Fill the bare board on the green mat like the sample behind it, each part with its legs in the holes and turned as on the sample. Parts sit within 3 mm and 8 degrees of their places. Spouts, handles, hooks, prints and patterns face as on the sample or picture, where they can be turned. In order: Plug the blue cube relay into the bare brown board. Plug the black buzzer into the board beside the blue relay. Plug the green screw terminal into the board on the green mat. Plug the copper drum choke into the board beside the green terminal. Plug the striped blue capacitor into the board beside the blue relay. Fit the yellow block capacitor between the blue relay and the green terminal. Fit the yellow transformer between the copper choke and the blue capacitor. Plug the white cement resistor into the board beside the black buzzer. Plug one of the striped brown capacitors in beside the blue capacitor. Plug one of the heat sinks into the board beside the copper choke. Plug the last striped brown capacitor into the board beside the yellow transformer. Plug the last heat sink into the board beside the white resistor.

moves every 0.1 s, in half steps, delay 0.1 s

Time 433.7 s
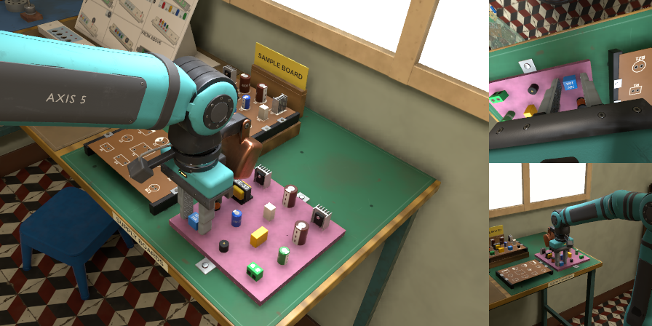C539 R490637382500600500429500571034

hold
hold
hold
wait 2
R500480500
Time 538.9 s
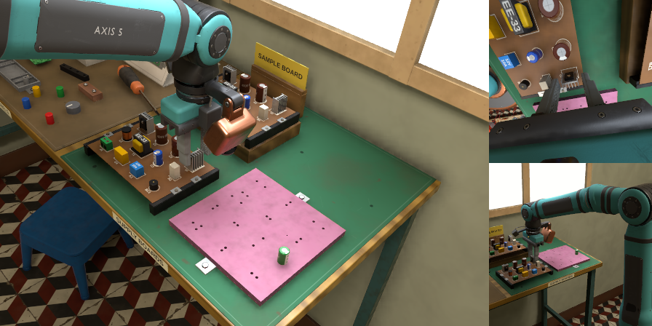C539 R487628415500600500570500571038

R499412499
R499404499
R499406499
R499410499
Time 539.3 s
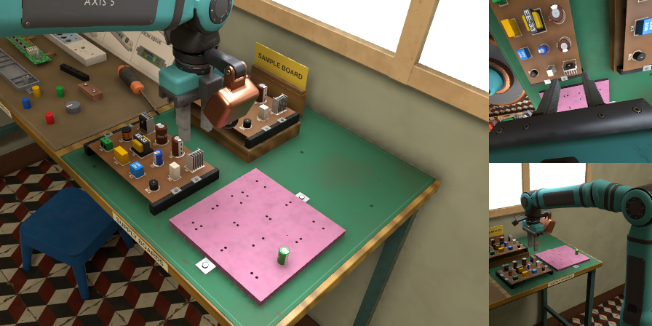C539 R487613415500600500570500571038

R500430497
R500454497
R500476497
hold
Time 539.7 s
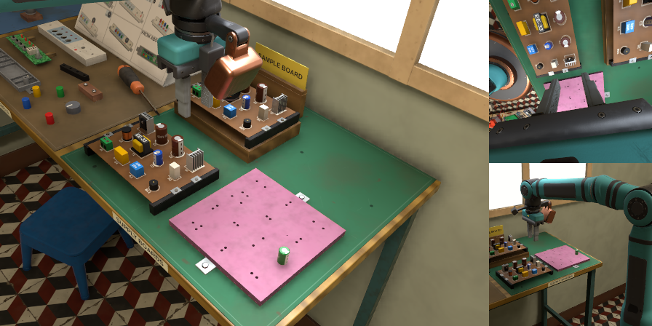C539 R487604415500600500570500571038

hold
R499498499
hold
hold
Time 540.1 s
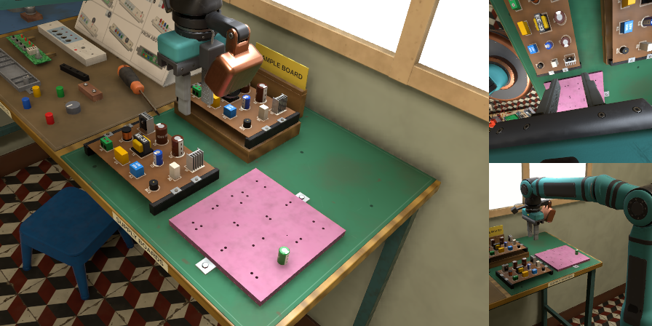C539 R487603415500600500570500571038

hold
hold
hold
hold
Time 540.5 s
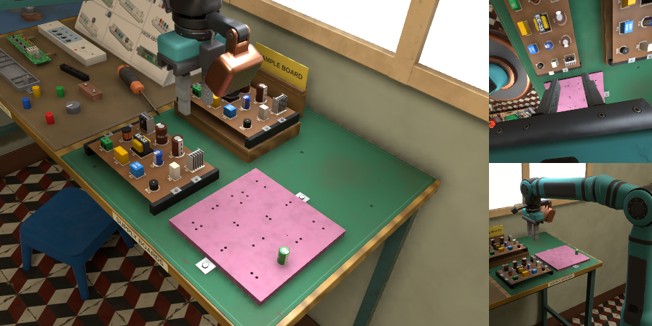C539 R487603415500600500570500571038

done
